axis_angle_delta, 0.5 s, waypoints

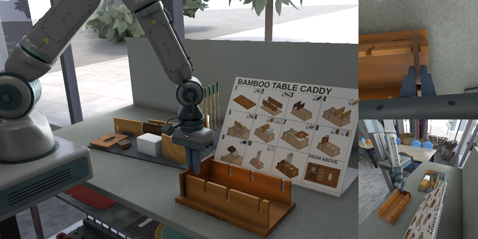R 381 -299 884, 0 0 -100, -2 100 0, 7. Base. Camera -325 -913 1345, 69 65 -32, 66 -75 -7

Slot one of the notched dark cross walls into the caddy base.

position: 0.0 0.0 -1.3; rotation: 0.58 -0.24 0.78 0.1; gripper: 0.6
base: 0.0 0.0 0.0
